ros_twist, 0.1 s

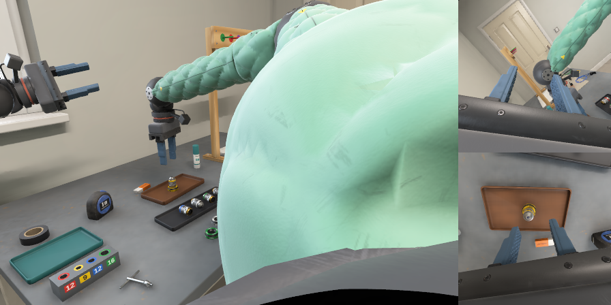R 954 -11 123, 0 0 -100, -95 33 0, 46. L 831 137 383, 54 -82 18, -43 -46 -78, 54. Camera 107 -215 408, 95 1 -31, 0 -100 -3

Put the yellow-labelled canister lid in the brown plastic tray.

right_twist: {linear: {x: -0.029, y: 0.006, z: 0.056}, angular: {x: 0.00, y: 0.00, z: 0.00}}
right_gripper: {position: 0.046}
left_twist: {linear: {x: 0.000, y: 0.000, z: 0.000}, angular: {x: 0.00, y: 0.00, z: 0.00}}
left_gripper: {position: 0.054}
